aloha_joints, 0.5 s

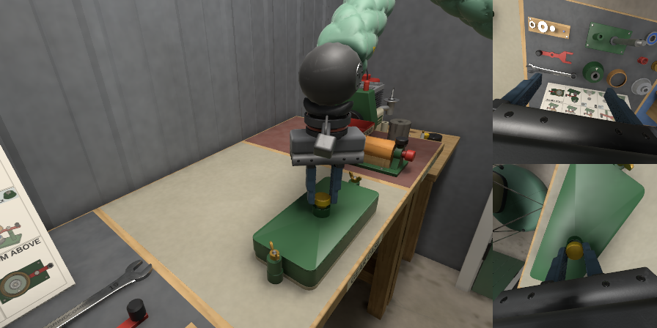R joints 125 7 -105 120 -63 66 -30, 462 189 83, 0 0 -100, 74 67 0, 28. L joints 16 109 3 106 113 -103 16, 537 658 276, 0 0 -100, 0 100 0, 110. Torso joints 454. Camera 246 567 366, 66 -61 -45, -70 -71 -7
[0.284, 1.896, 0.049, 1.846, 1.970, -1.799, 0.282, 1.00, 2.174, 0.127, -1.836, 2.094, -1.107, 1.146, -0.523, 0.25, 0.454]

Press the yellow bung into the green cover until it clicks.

[0.272, 1.898, 0.055, 1.839, 1.971, -1.796, 0.277, 1.00, 2.155, 0.113, -1.859, 2.097, -1.138, 1.126, -0.508, 0.00, 0.453]
